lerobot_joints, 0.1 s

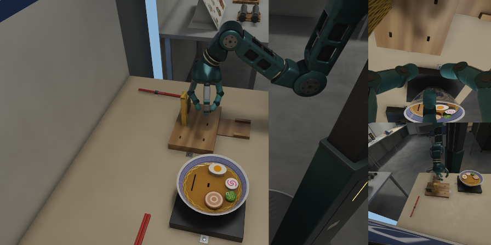R joints -56 0 124 0 -90 -151, 227 294 161, -28 14 -95, -82 -54 16, 34, tips 0 -25 152, 22 12 153, -22 13 153. Torso joints 829. Base. Camera -349 635 729, 66 -30 -69, -43 -90 -2
{"j1.pos": -55.6, "j2.pos": -0.2, "j3.pos": 124.4, "j4.pos": -0.1, "j5.pos": -90.2, "j6.pos": -151.1, "grip.pos": 23, "thumb_x.pos": 0.0, "thumb_y.pos": -25.4, "thumb_z.pos": 152.2, "index_x.pos": 21.5, "index_y.pos": 12.4, "index_z.pos": 152.7, "middle_x.pos": -21.8, "middle_y.pos": 12.6, "middle_z.pos": 152.7, "t1.pos": 829.4, "forward.pos": 0.0, "left.pos": 0.0, "turn_left.pos": 0.0}

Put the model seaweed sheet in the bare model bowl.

{"j1.pos": -46.1, "j2.pos": 2.0, "j3.pos": 121.6, "j4.pos": 2.8, "j5.pos": -91.7, "j6.pos": -150.3, "grip.pos": 23, "thumb_x.pos": 0.0, "thumb_y.pos": -24.8, "thumb_z.pos": 151.9, "index_x.pos": 21.7, "index_y.pos": 12.8, "index_z.pos": 152.8, "middle_x.pos": -22.2, "middle_y.pos": 12.5, "middle_z.pos": 152.8, "t1.pos": 829.4, "forward.pos": -0.1, "left.pos": 0.0, "turn_left.pos": 0.0}
